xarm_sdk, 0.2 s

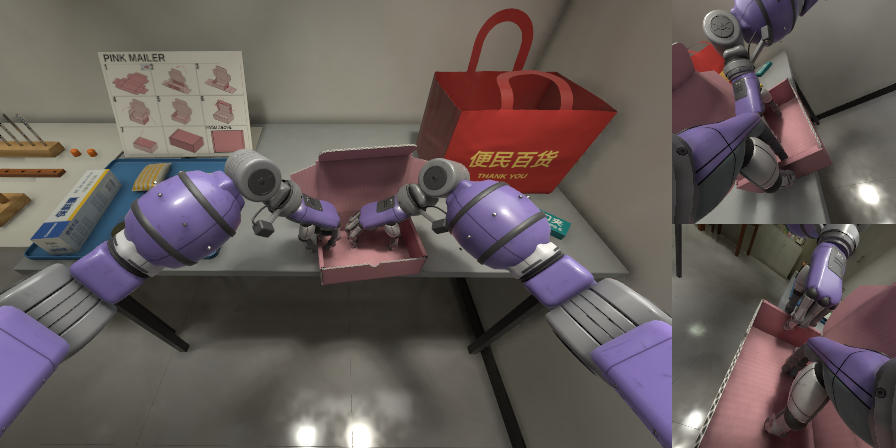R 544 -86 777, 1 0 -100, 15 99 0, 69, tips 15 5 124, 21 89 125, 4 88 125, -12 90 121. L 509 34 815, -1 6 -100, -28 96 6, 5, tips 15 -33 124, 16 -64 125, 6 -43 74, -10 -40 66. Base. Head 0 49. Camera 177 0 1265, 66 0 -75, 0 -100 0
right.set_servo_cartesian([544.3, -85.6, 776.8, 179.8, 0.4, 171.3])
right.set_gripper_position(612)
right.move_thumb(14.8, 4.6, 124.3)
right.move_index(20.7, 89.2, 125.2)
right.move_middle(4.3, 88.3, 124.7)
right.move_ring(-12.0, 90.2, 121.4)
left.set_servo_cartesian([508.6, 34.0, 814.9, 176.6, 0.1, -163.9])
left.set_gripper_position(48)
left.move_thumb(14.9, -33.3, 124.0)
left.move_index(15.6, -64.2, 125.1)
left.move_middle(6.4, -43.3, 74.2)
left.move_ring(-9.8, -40.2, 65.8)
base.move(0.0, 0.0, 0.0)
head.move(-0.1, 48.7)

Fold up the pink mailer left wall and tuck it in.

right.set_servo_cartesian([541.9, -87.7, 764.1, 180.0, -0.2, 171.3])
right.set_gripper_position(475)
right.move_thumb(16.6, 10.1, 125.0)
right.move_index(20.6, 89.3, 125.2)
right.move_middle(4.4, 85.7, 125.9)
right.move_ring(-12.1, 90.1, 121.4)
left.set_servo_cartesian([511.5, 34.9, 848.6, 179.2, -0.1, -164.4])
left.set_gripper_position(92)
left.move_thumb(14.9, -28.9, 124.1)
left.move_index(15.5, -63.5, 124.9)
left.move_middle(6.5, -44.2, 75.0)
left.move_ring(-9.9, -40.0, 65.7)
base.move(0.0, -0.1, 0.0)
